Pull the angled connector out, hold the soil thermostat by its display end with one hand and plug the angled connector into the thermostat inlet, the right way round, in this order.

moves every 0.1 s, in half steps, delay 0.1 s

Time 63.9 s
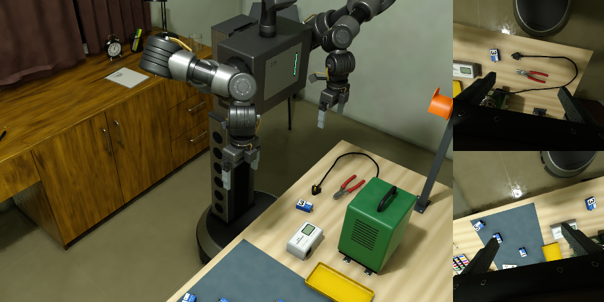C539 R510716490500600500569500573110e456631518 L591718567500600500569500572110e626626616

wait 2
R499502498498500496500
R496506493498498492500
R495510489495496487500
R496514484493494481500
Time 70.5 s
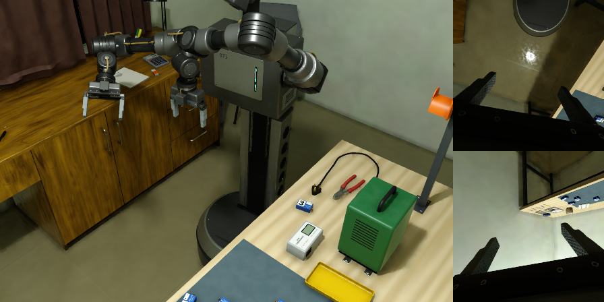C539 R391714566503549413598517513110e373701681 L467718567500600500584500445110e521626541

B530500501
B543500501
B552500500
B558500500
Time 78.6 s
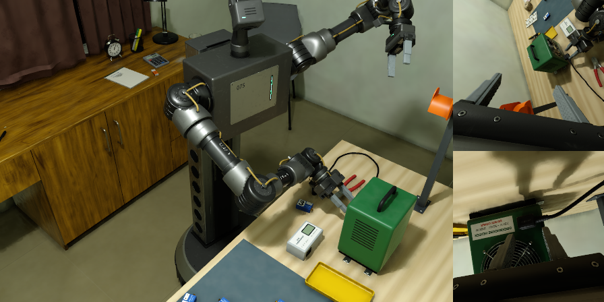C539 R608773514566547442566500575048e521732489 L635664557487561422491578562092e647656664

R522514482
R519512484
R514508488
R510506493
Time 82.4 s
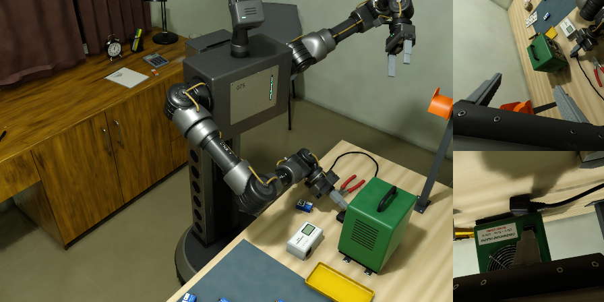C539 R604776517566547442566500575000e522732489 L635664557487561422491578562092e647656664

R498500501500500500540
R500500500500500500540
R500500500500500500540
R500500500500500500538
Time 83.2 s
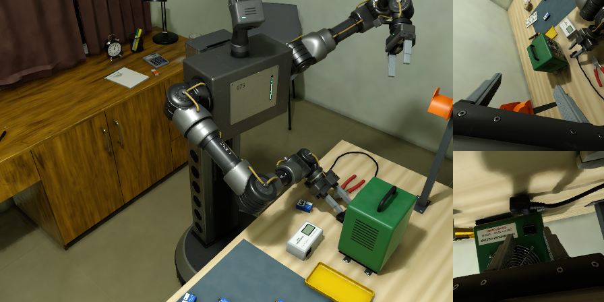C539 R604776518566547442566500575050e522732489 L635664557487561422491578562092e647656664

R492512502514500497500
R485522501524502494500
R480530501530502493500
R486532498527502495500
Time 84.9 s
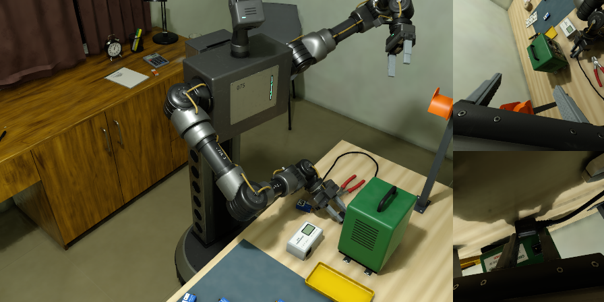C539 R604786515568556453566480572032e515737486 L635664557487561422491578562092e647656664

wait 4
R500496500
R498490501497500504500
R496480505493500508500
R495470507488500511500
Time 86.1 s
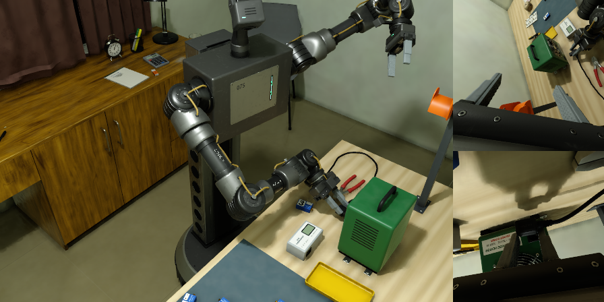C539 R603778517563557447567494574032e514742490 L635664557487561422491578562092e647656664

R497484504494502505500
hold
hold
hold
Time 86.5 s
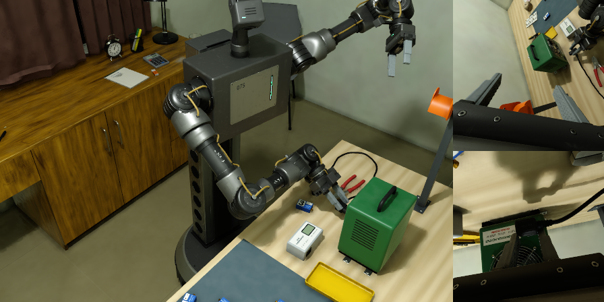C539 R602775518560557444568500573032e515744493 L635664557487561422491578562092e647656664

hold
Re499508507
hold
Re500516518
R500498500
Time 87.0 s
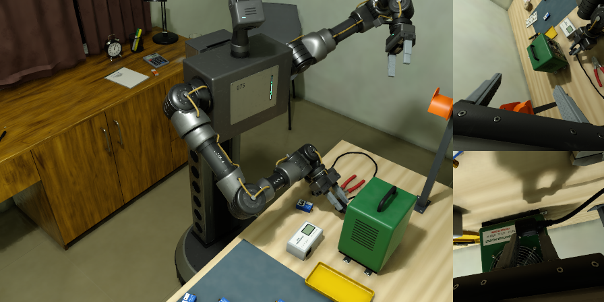C539 R602775518560557444568500573032e515745494 L635664557487561422491578562092e647656664

Re504518525
Re507518526
Re507516528
Re509514527
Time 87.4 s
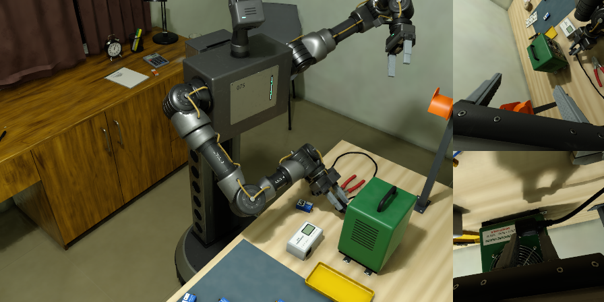C539 R602775518560557445568499573032e515748498 L635664557487561422491578562092e647656664

Re510514528
R500498500500498500500
R502492504504496498500
R505486504507492496500
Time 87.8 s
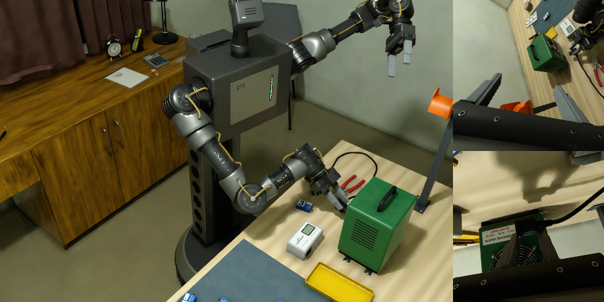C539 R602774518561557446567499574032e517750502 L635664557487561422491578562092e647656664

R507478505512488492500
R513466507518484486500
R514456511522480482500
R515452512524476481500e501404410
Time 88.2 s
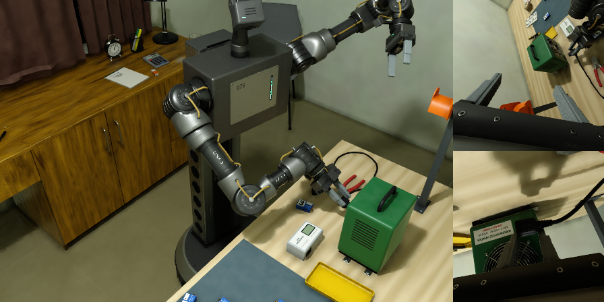C539 R604770519569557456561488579032e516747497 L635664557487561422491578562092e647656664

R515450512527474482500e497374398
R515448512527472482500e483372401
R514446513528472481500e464404422
R514444513528472481500e455438440
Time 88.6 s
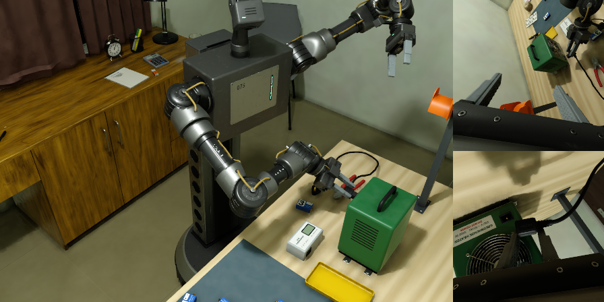C539 R607760522581554477544468584032e515727480 L635664557487561422491578562092e647656664

R514442513527472479500e452466455
R513438511526474480500e455480465
R512434510524476481500e461486473
R510422506520480485500e474472475
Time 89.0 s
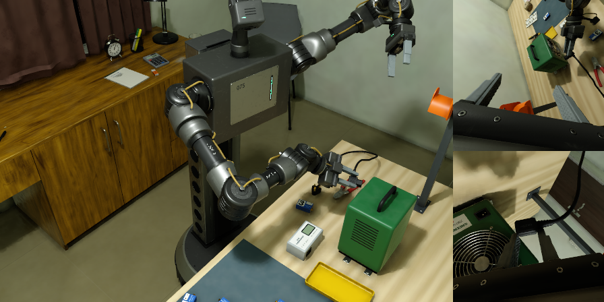C539 R610747524590543504522447582032e505717469 L635664557487561422491578562092e647656664

R506414504515482490500e484458477
R503402501511486495500e496432479
R500392496508490498500e504408482
R498384492504494500500e505396484
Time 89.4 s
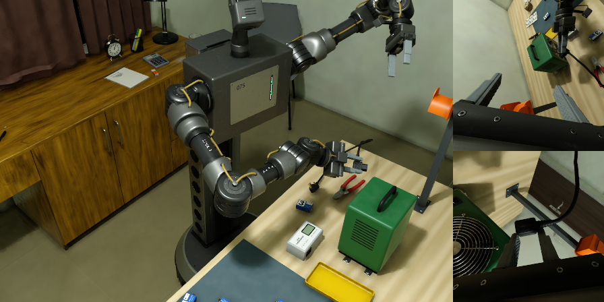C539 R611729524591538516512439579032e504705465 L635664557487561422491578562092e647656664

R496384493501494502500e504394487
R496380493501494502500e503390492
R496382493502494504500e497392499
R498380492e492398502
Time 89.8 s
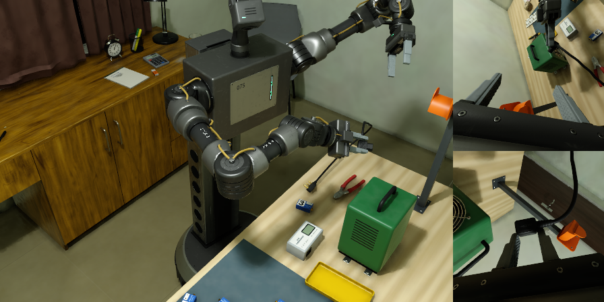C539 R610709523590539519510439579032e504689464 L635664557487561422491578562092e647656664

R496382493502494504500e489406505
R496382493e486412507
R496382493503494501500e486418512
R498380492503494501500
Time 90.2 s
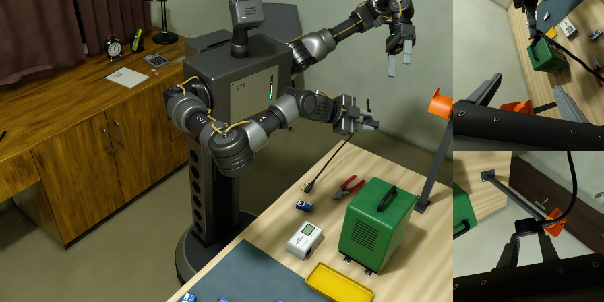C539 R610686522589540523508439578032e503670465 L635664557487561422491578562092e647656664

R498380492503494501500
R497382490501494502500
R496382493502494504500
R496380493e491424531
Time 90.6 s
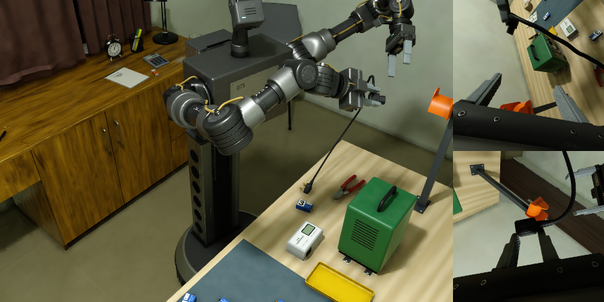C539 R609663520587541527505438578032e500655468 L635664557487561422491578562092e647656664

R496380493503496501500e491424536
R496380493503494501500e493428539
R496382493503494501500e498430544
R496382493503494501500
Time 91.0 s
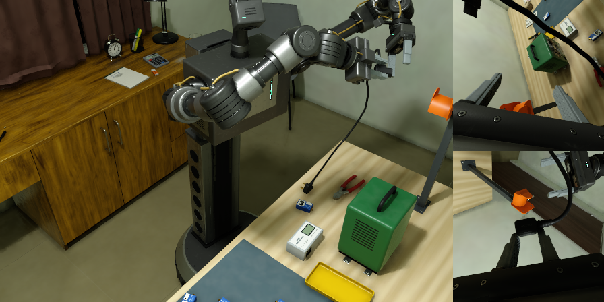C539 R609636518585542531503437577032e499638477 L635664557487561422491578562092e647656664

R497384490501496502500
R495386491501494502500
R495390489504494503500
R488408486505494502500 L497504499501500502500
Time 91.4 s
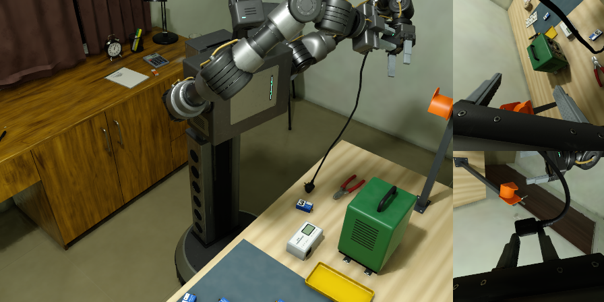C539 R608617517583543535501436577032e500627486 L635664557487561422491578563092e647656664

R483430480507492501500 L493512495504498503500
R473456469510488502500e495474530 L483528489505496506500
R466478459513486503500e488488506 L474542480510494511500
R460496453513484503500e486504485 L463560472514490515500
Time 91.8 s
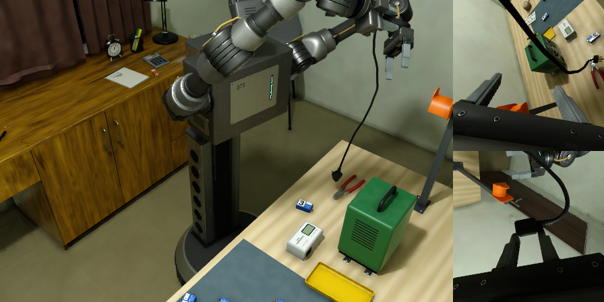C539 R603604512579543544496432573032e500618497 L633668555486563424486575565092e648656662

R457508452514482502500e486512473 L453576466518488518500
R455514451515482503500e487516471 L449588463520486521500
R456514453515482503500e489514474 L447590462521488523500
R456514453515482503500e491514478 L444592461522486525500
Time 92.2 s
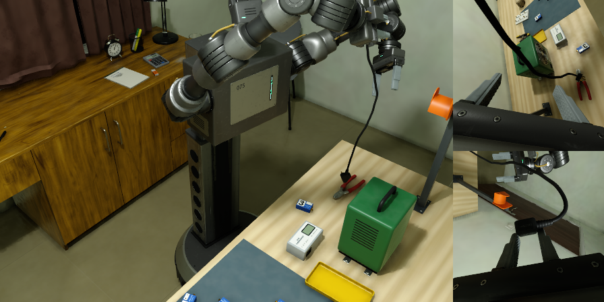C539 R596606503574540555490426567032e498620493 L624682549484570430473565571092e650654657

R455514456515480503500e493514479 L442594462524486524500
R454512454515480503500e494516480 L442594462524486524500
R453512452515480503500 L444594461521486523500
R456514453515482503500 L443592460521486523500
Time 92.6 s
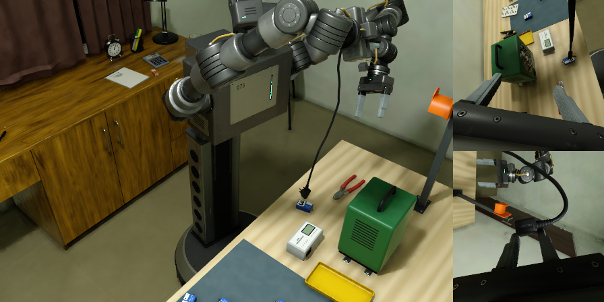C539 R586609493564535569483419556032e496623488 L612703541478578442455545577092e653652638

R457512457513482504500 L444588457520486521500
R462510461511484503500 L445586454520486517500e501506394
R467508467510486502500 L443582451518486513500e496510387
R475506477508490503500 L442580444517486511500e488512380
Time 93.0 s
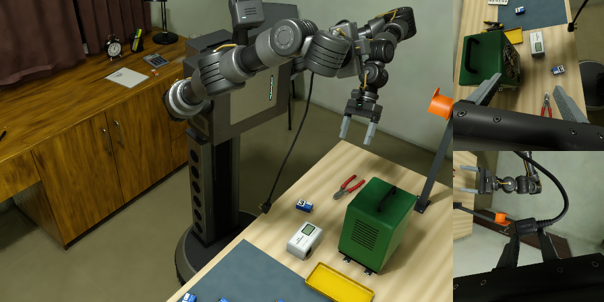C539 R578611485555530578479415548032e497627485 L601720532473582450443528577092e654654618

R483504484505494502500 L441576438514486511500e481516379
L445574436514486506500
L444572434514486506500
R499500503 L444572434513484504500
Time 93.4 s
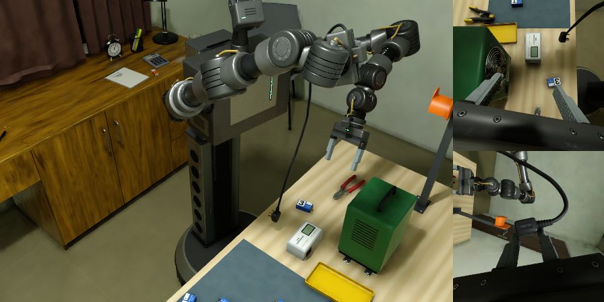C539 R576612483553529580478414545032e498628484 L590735519473586457434516574092e649657593

L444572434513484504500
L444570434513486504500
L444572434514486506500
L448572439512486505500
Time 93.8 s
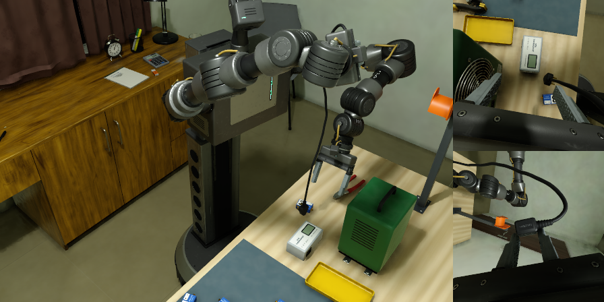C539 R576612483553529580478414546032e497628484 L578750506473589463427506568092e639666572

L454572445511488503500e447548424
L465572457508490503500e456546441
R499498503503498501500 L475570468505494502500
L485564480503496501500
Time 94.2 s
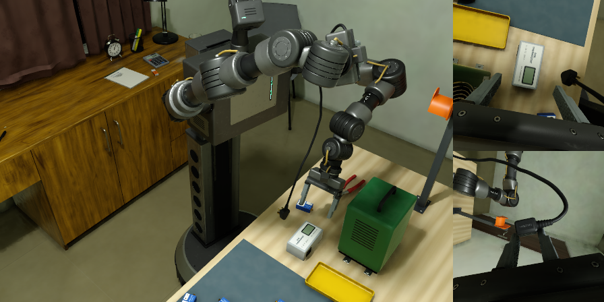C539 R576612483553529580478413545032e498629484 L571764497474591467422500563092e630676560

L493554490
L499538498
L500524500
L500512500
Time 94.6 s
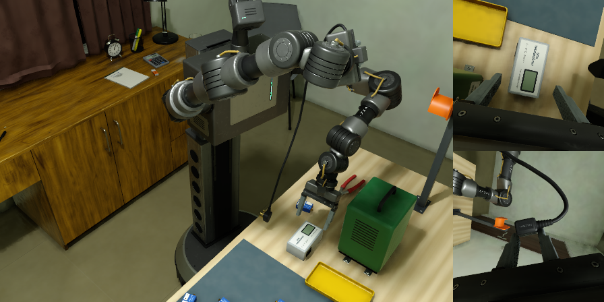C539 R576612483552528581478413545032e498629484 L570772496474591467422500562092e628682557

hold
hold
R500500500
hold
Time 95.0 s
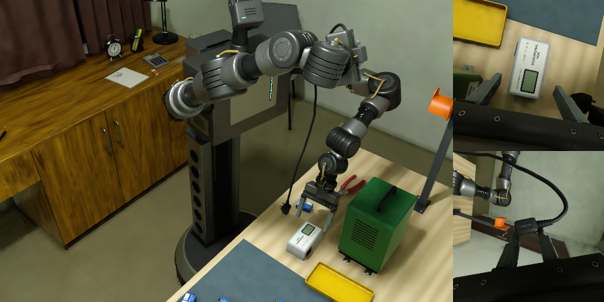C539 R576612483552528580478413545032e498629484 L570773496474591467422500562092e628683557

hold
hold
hold
hold
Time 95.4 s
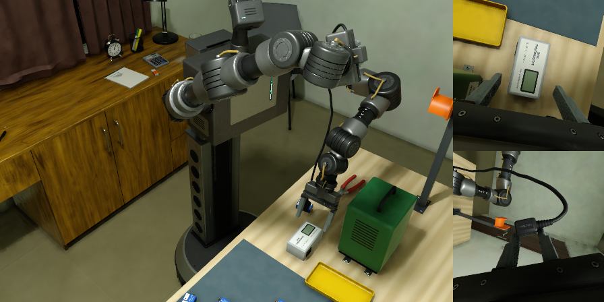C539 R576612483552528580478413545032e498629484 L570773496474591467422500562092e629683557

hold
hold
hold
hold
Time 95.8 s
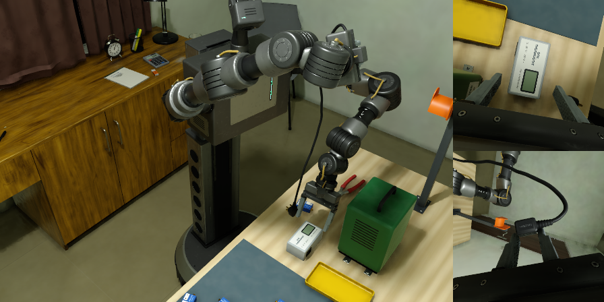C539 R576612483552528580478413545032e498629484 L570773496474591467422500562092e629683557

hold
hold
hold
hold
